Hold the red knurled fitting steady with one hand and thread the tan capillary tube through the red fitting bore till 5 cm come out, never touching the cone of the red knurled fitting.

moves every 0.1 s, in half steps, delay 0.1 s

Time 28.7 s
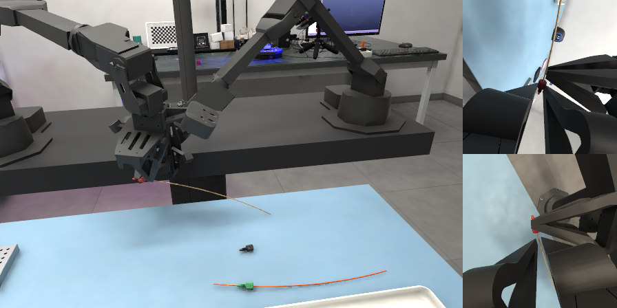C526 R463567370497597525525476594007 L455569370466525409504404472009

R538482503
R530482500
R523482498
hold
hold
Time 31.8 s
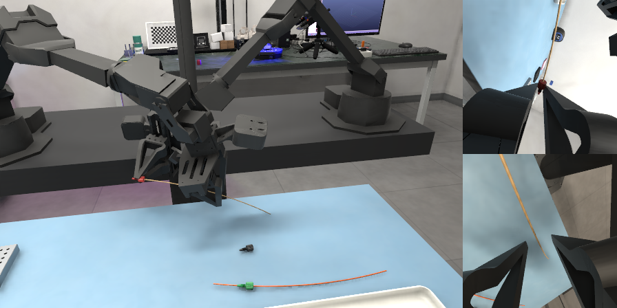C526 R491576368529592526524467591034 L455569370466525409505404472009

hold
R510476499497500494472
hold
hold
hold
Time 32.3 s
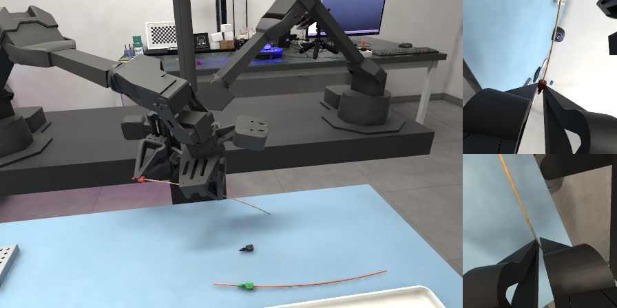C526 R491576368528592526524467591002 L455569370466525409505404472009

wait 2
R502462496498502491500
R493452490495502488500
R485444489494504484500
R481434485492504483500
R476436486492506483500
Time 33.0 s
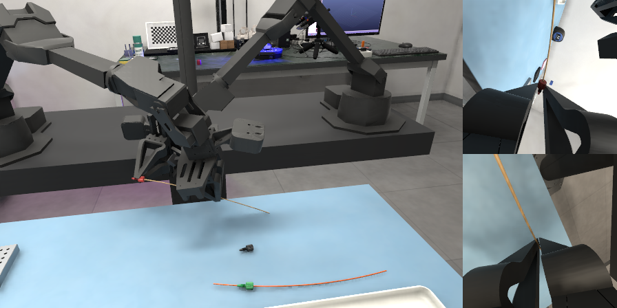C526 R489577369530592525524467591002 L455569370466525409505404472009

R474442489494506484500
R473444492494506484500
R473446492494504484500
R475448493494504484500
R475450493494506484500
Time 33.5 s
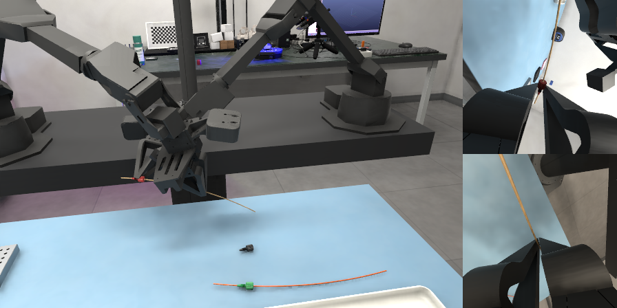C526 R482574368536591523525467591002 L455569370466524409505404472009

R475450493494506484500
R475452493494506484500
R478454493495504486500
R482456492495504486500
R490458493
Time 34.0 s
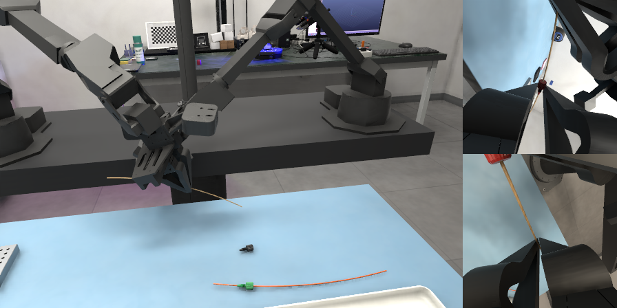C526 R476572369541589521526467591002 L455569370466524409505404472009

R498458491
hold
hold
hold
L492464497497502506527
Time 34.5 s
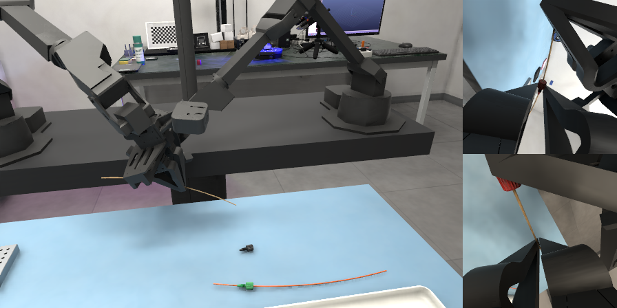C526 R475572369542589520526467591002 L455569370466524409505404472009

hold
hold
hold
hold
hold
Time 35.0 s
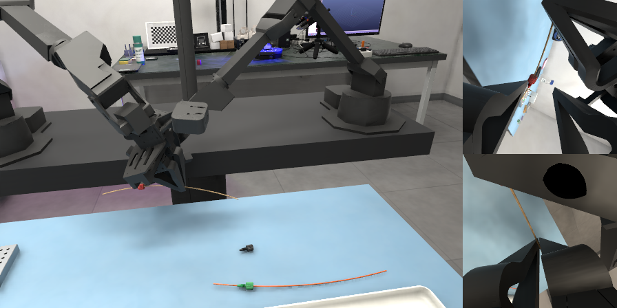C526 R475572369542589520526467591002 L455569370465525410504404472036

hold
R506462492 L506448524494498508500
R506464492 L518436552495496510500
L524416573
L519400586495500510500
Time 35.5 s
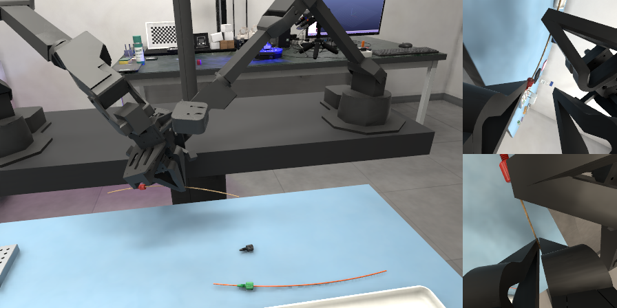C526 R475572368542589520526467591002 L458567375467525409505404472036

L521398582495502507500
L525402572
L521416552
R505466493 L513430534
R507482496492496494500 L504446519
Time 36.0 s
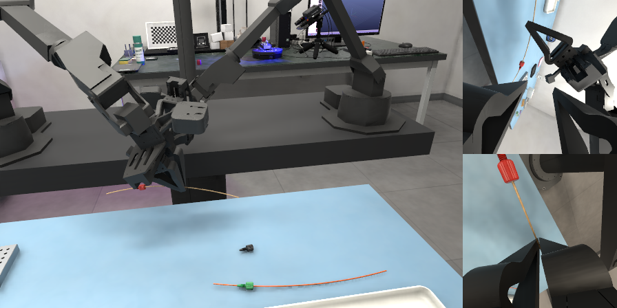C526 R475572368542589520526467591002 L463557388466524409505404473036

R509498498489490494500
R512506495482486492500
R513512493476482492500
R514518492473480492500 L497460503
R516516491472478490500
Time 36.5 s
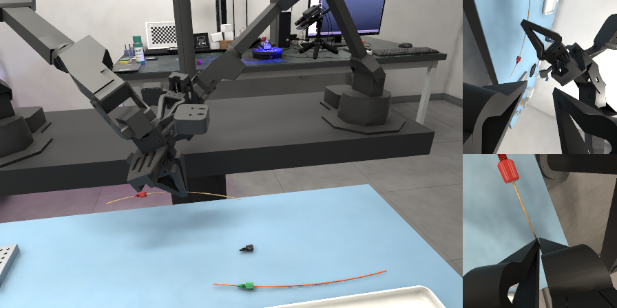C526 R477576367543589513516478596002 L463556389466524409505404473036

R515516489474480489500
R513516491475482488500
R510522488481488485500
R509526486487492482500
R508526488492496483500
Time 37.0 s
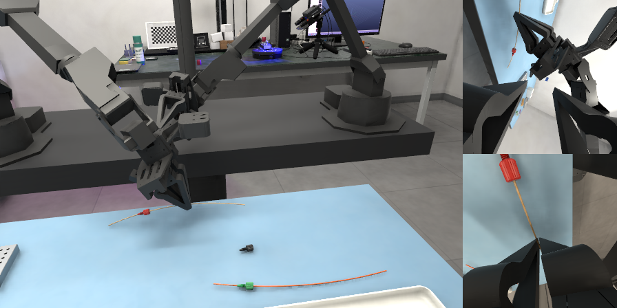C526 R478581365548587507504490599002 L463556389466524409505404473036

R505520487495500483500
R502510487
R502500490499504490500
hold
R503494494
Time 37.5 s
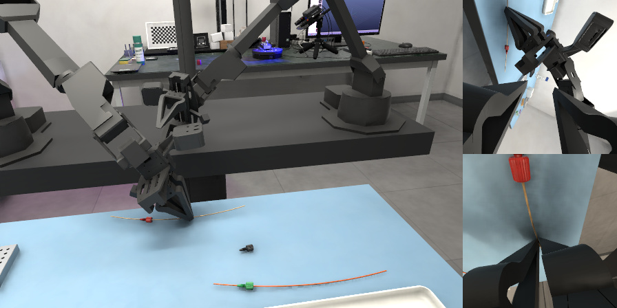C526 R478585364554584506503490599002 L463556389466524409505404473036

hold
hold
hold
R503494494497500497516
hold
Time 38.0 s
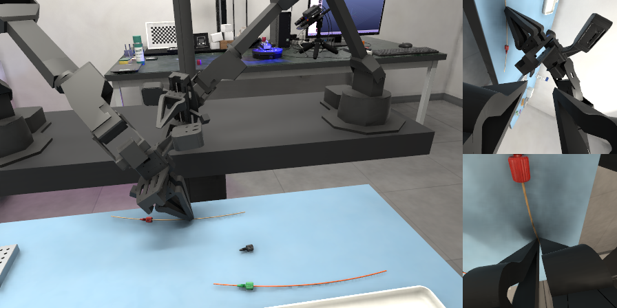C526 R478585364555584505504491599017 L463556389466524409505404473036

hold
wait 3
R506440495499500496500
R506390489497500494500
R494354479496500493500
R485332463
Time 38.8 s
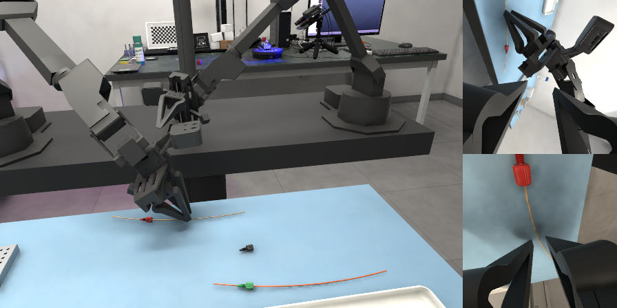C526 R477576364554584507503489599018 L463556389466524409505404473036

R469344452
R462366450
R472390458
R486410470
hold
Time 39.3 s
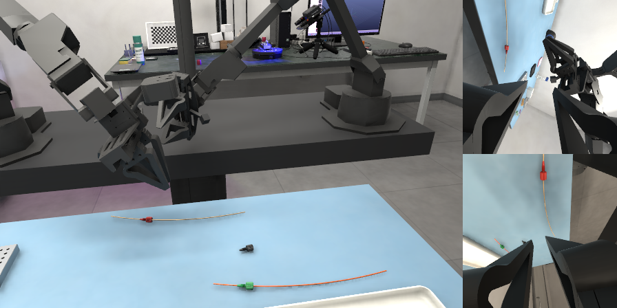C526 R470561358554584507504490599018 L463556389466524409505404473036

hold
hold
hold
hold
hold
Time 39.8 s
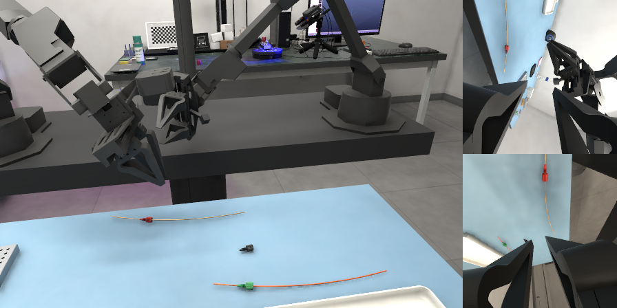C526 R470561358554584507504489599018 L463556389466524409505404473036

hold
hold
hold
hold
hold
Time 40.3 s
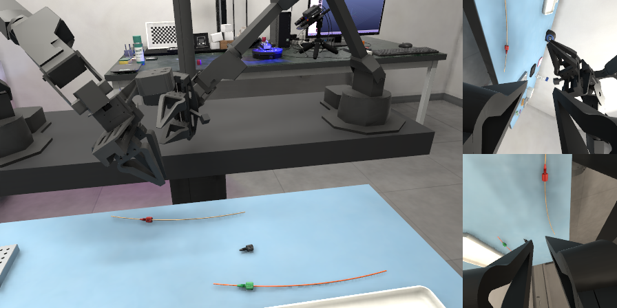C526 R470560358554584507504490599018 L463556389466524409505404473036

done
